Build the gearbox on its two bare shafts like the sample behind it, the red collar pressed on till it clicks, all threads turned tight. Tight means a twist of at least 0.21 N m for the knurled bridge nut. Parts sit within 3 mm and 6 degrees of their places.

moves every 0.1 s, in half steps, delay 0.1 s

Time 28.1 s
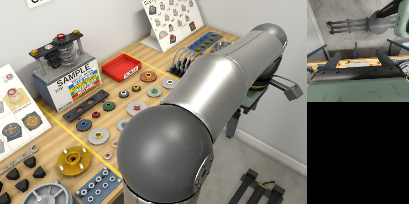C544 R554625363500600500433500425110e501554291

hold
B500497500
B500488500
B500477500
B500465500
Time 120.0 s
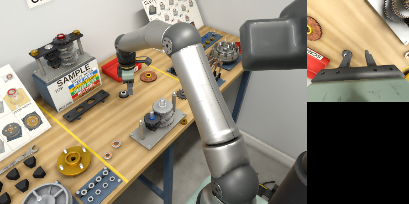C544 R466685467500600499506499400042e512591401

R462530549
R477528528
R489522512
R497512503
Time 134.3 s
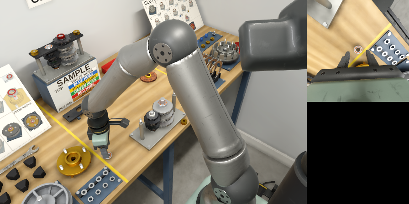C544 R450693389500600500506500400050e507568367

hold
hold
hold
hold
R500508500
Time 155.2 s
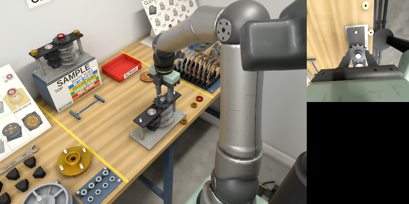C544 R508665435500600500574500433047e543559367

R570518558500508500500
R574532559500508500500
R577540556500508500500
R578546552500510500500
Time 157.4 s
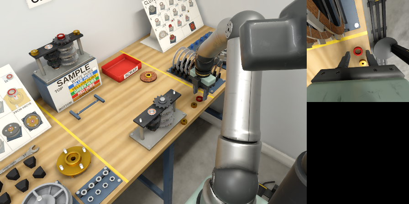C544 R548698464500600500562500421049e556579398

R499518498
R500510500
hold
hold
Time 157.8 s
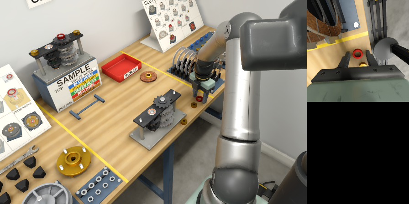C544 R548702464500600500562500421049e556580399

R500498500500500500471
hold
hold
hold
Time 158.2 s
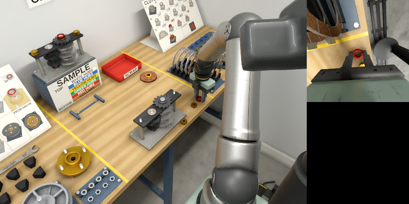C544 R548701464500600500562500421031e556580399

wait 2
R498484499
R497462497
R489436491
R478416484
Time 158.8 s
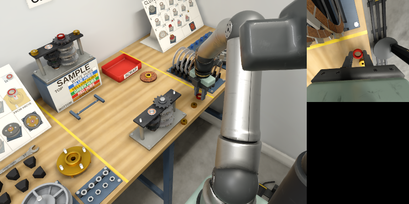C544 R546693463500600500562500421031e556576395

R465410473
R451416462
R438426454
R432436447
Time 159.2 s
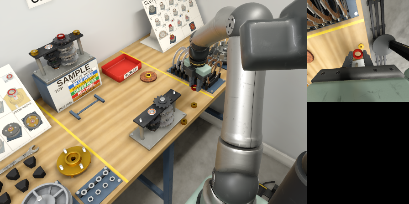C544 R536674455500600500562500422031e551566381

R426448443
R422458442
R420466441
R419474439
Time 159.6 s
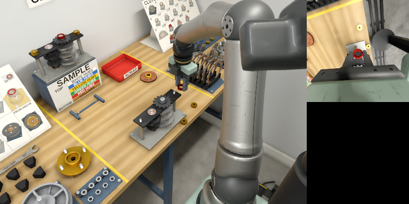C544 R519664442500600500562500421031e545559369

R424484441
R435492451
R457504469
R478512484
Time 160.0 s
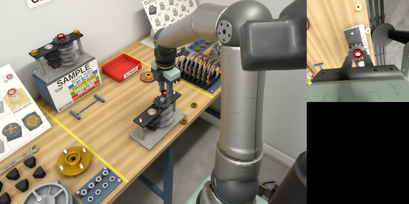C544 R505662431500600500562500422031e541557363

R492510494
hold
hold
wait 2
R498504501
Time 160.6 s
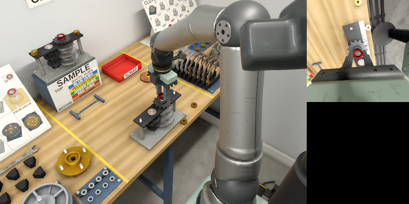C544 R504664430500600500562500421031e541557363

R499510502
R501514502
R500516500
R500514500
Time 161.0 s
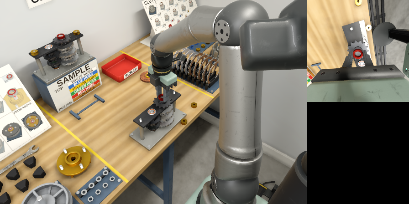C544 R504667431500600500562500422031e540558365

R500512500500500500513
R500512500
hold
hold
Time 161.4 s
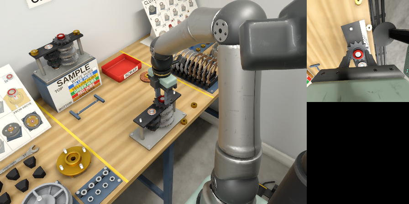C544 R504668431500600500562500422044e540558366

hold
hold
R500494500
R500486500
R500482500
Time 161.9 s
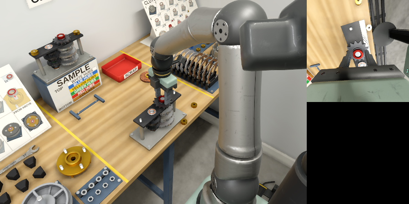C544 R504667431500600500562500421044e540558365

R500486500
R500492500
hold
hold
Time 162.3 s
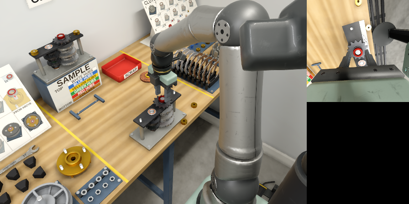C544 R504665431500600500562500421044e541558364

R500500500500500500476
hold
hold
hold
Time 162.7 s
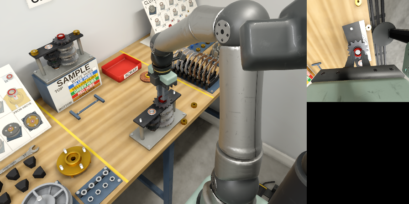C544 R504665431500600500562500421020e541558364

hold
R500506500
R500514500
R500518500
R500522500
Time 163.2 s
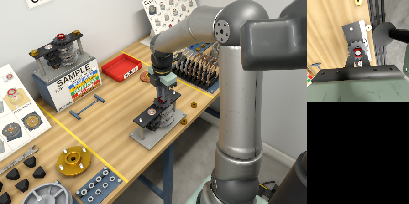C544 R504666431500600500562500422020e540558364

R500528500
R500534500
R500534500
R500532500
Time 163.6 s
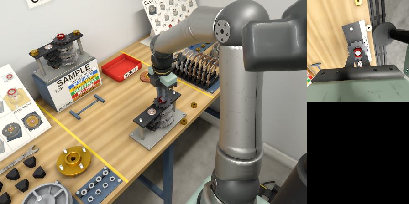C544 R504666431500600500562500422020e540558365

R500526500
R500518500
R500512500
R500504500
hold
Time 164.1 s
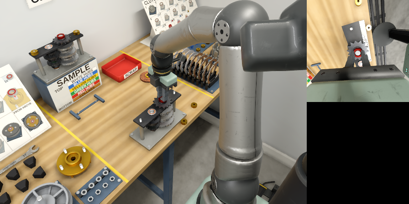C544 R504666431500600500562500422020e540558364

hold
R507492504500504500500
R520484504500510500520
R541488496499528502500
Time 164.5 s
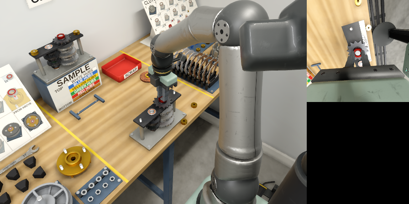C544 R505665431500600500560500420020e541557363

R557502487497550505500
R566518484497568505500
R566530484498580507500
R554544492500584506500
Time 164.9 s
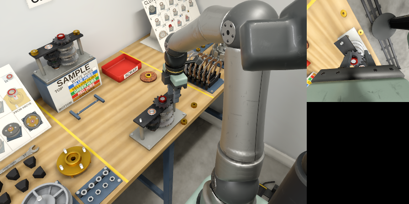C544 R518667429496600499522500402040e544556359

R540556501500582506500
R523570506502582506500
R514576506502580506500
R506572505504566505500
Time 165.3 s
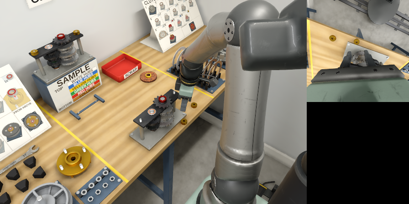C544 R525680429492600504459500409040e544558366

R503564503503548503500
R500544500502526501500
R500526500
hold
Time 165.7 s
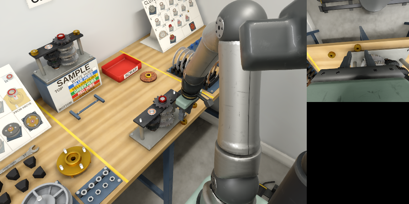C544 R526692429491599508433500426040e542561373

R500502500
hold
hold
hold
R501510502
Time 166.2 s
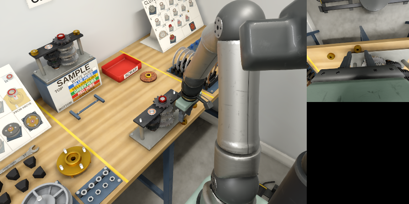C544 R526693429491599508433500426040e542561373

R501520502
R500526500
R499528498
R500526500
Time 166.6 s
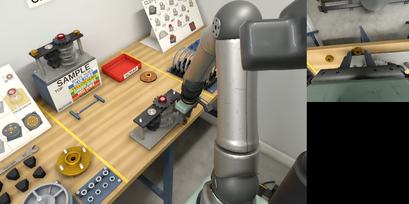C544 R526698429491599508433500426040e542564377

R500520500
R500510500
hold
hold
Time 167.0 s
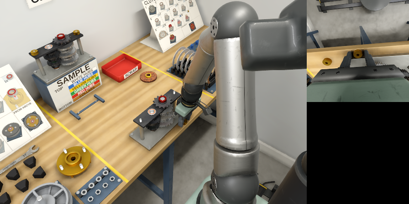C544 R526701429491599508433500425040e542565380

R500500500500500500476
hold
hold
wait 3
R500484500500492500500
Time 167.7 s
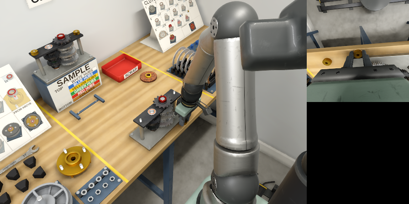C544 R526701429491599508433500425026e542565380

R500466500500478500500
R500448500500448500500
R501438502498418501500
R501438502498402501500
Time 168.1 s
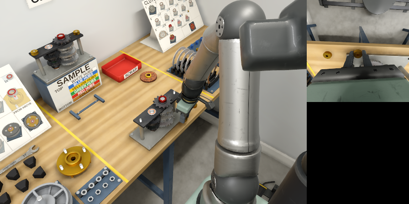C544 R526692429489599505458501409026e547561373

R499442502500400500500
R499446504500400500500
R499448504500400500500e522496489
R497452505500400500500
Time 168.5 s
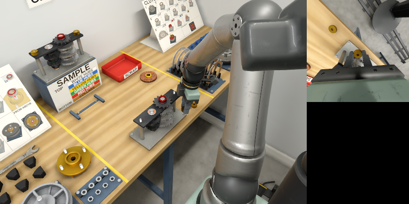C544 R526679430489599496534500406026e552559369

R498452507500400500500
R495454510500400500500
R494454514500400500500
R490458522498400501500
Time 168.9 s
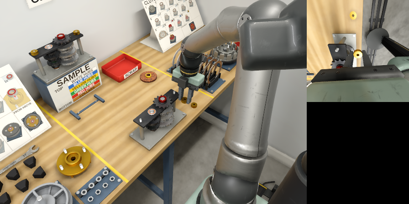C544 R525669432495599490590500456026e554559368

R485464527498404501500
R483474526500422500500
R482482522500440500500
R483484520500446500500e520516525
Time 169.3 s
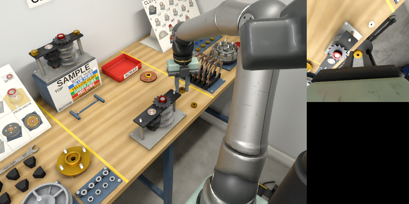C544 R522661437503599488598500521026e555561373

R483486520500446500500e561532542
R482482522500444500500e595556565
R479478527501444502500e609582584
R484482522501454502500e588584576
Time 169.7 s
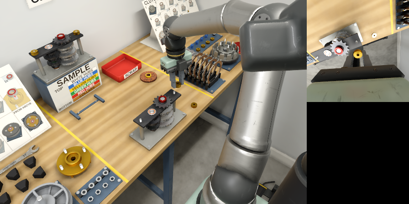C544 R518658442508599490580499560026e573573386

R491490511501470502500e556570554
R492504502500486500500e531548534
R498518499500496500500e517530522
R499516498e507514510
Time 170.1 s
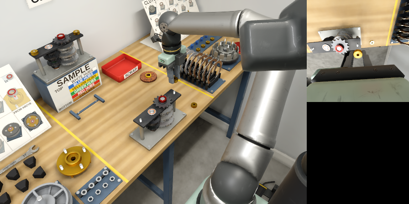C544 R516657445509599492567500575026e582585395

hold
hold
hold
hold
R498514501
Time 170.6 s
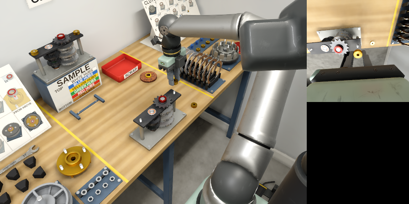C544 R516658444509599492567500575026e582585395

R498530499
R499540498
R501540498
R500532500
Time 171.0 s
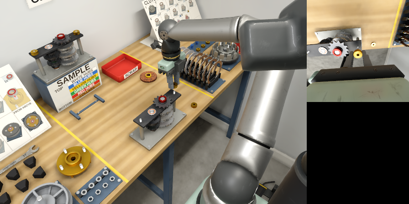C544 R516665444509599492567500575026e582588397

R500524500
R500518500
R500514500
R500510500
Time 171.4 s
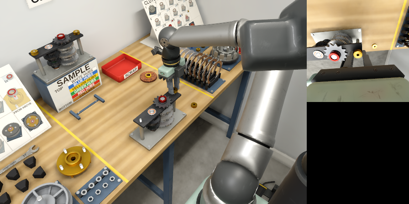C544 R516670444509599492567500575026e582589399

hold
hold
R498502499500500500512
hold
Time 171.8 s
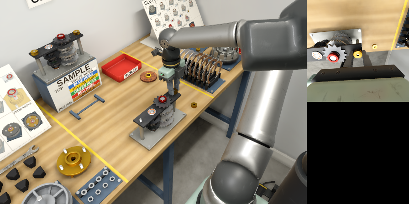C544 R516671444509599492567500575038e582589399

hold
hold
R500500500504500505500
R500500500513500515500
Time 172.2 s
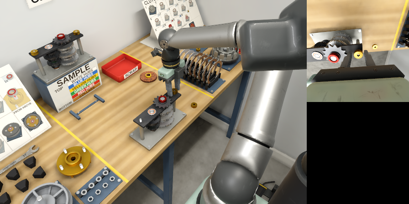C544 R516671444508600493567500575038e583589398

R502500499515500516500
hold
hold
hold
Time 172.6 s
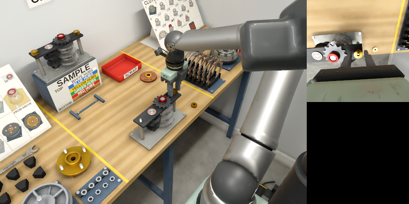C544 R516671444500600500567500575038e587588395

R500500500500500500478
hold
hold
hold
R499500498500524500500e499496498
